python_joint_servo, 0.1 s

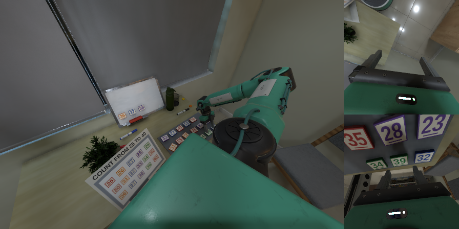R joints 77 95 -119 97 -88 77 11, 224 -635 815, -49 9 -86, -18 -98 0, 63. L joints 154 65 -133 92 114 -105 21, 504 496 1304, 0 0 -100, 0 100 0, 110. Torso joints 689. Base. Head -50 45. Camera 105 -63 1482, 45 -54 -71, -77 -64 0
right.servo_j([1.342, 1.663, -2.078, 1.695, -1.530, 1.352, 0.185])
right.gripper.move(0.063)
left.servo_j([2.680, 1.134, -2.328, 1.611, 1.988, -1.841, 0.365])
left.gripper.move(0.110)
torso.move(0.689)
base.move(0.000, 0.000, 0.000)
head.move(-0.876, 0.790)

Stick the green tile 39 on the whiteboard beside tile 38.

right.servo_j([1.338, 1.658, -2.081, 1.691, -1.528, 1.344, 0.184])
